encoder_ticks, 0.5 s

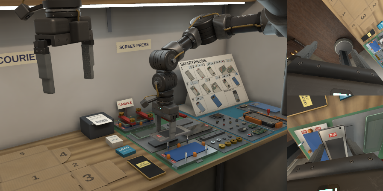R joints 85 18 -112 87 -66 -4 -81, 529 -158 923, 0 0 -100, 87 -49 0, 75. L joints 137 38 -133 99 -75 33 141, 516 366 1258, 0 0 -100, 0 -100 0, 110. Torso joints 865. Base. Camera 133 802 1391, 43 -85 -29, -90 -44 -3
3011,2253,772,3041,1297,2002,1125,75,3610,2484,534,3173,1196,2428,3654,110,865,0,0,2048

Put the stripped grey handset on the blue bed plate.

2979,2233,764,3196,1288,1908,1292,69,3610,2483,534,3171,1195,2429,3653,110,864,0,0,2048
